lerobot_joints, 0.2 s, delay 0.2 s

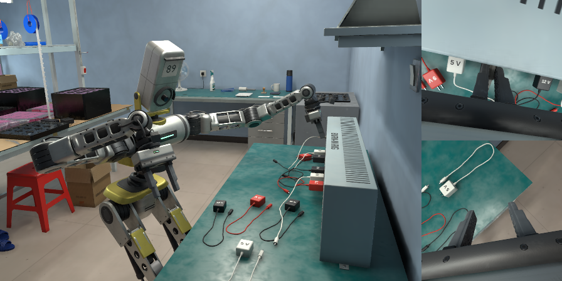R joints 127 75 -101 116 84 -88 52, 449 -352 205, 53 -10 -84, -20 -98 0, 54. L joints 88 56 -50 54 61 -99 9, 543 546 175, 33 12 -94, 35 -94 0, 11. Torso joints 276. Base. Camera 1126 -1007 605, -60 76 -27, 79 61 -3
{"right_j1.pos": 127.1, "right_j2.pos": 74.6, "right_j3.pos": -101.0, "right_j4.pos": 116.2, "right_j5.pos": 83.9, "right_j6.pos": -87.8, "right_j7.pos": 51.7, "right_grip.pos": 49, "left_j1.pos": 88.1, "left_j2.pos": 56.4, "left_j3.pos": -50.3, "left_j4.pos": 53.9, "left_j5.pos": 60.8, "left_j6.pos": -99.3, "left_j7.pos": 9.4, "left_grip.pos": 10, "t1.pos": 275.8, "forward.pos": 0.0, "left.pos": 0.0, "turn_left.pos": 0.0}

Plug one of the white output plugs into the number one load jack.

{"right_j1.pos": 126.9, "right_j2.pos": 74.1, "right_j3.pos": -101.1, "right_j4.pos": 115.8, "right_j5.pos": 83.8, "right_j6.pos": -87.7, "right_j7.pos": 51.8, "right_grip.pos": 49, "left_j1.pos": 88.7, "left_j2.pos": 54.6, "left_j3.pos": -50.6, "left_j4.pos": 50.4, "left_j5.pos": 59.4, "left_j6.pos": -96.4, "left_j7.pos": 7.8, "left_grip.pos": 0, "t1.pos": 275.9, "forward.pos": -0.1, "left.pos": -0.1, "turn_left.pos": 0.0}
